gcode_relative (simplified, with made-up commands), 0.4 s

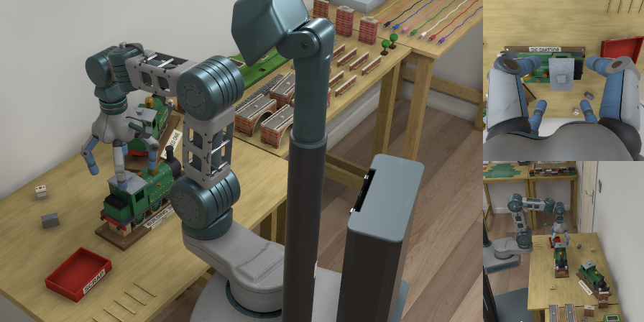R 459 -134 186, 0 0 -100, 87 49 0, 110, tips 0 -64 158, 65 0 157, 0 64 157, -65 0 158. Base. Camera -258 888 1121, 30 -74 -60, -93 -38 -1

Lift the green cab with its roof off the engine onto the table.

G91 G1 X-2.2 Y-3.5 Z-24.5 A0.0 B0.0 C0.0 S99.2
M100 (thumb) 0.0 5.9 0.0
M100 (index) -5.4 0.0 0.5
M100 (middle) 0.0 -5.5 0.5
M100 (ring) 4.0 0.0 0.8
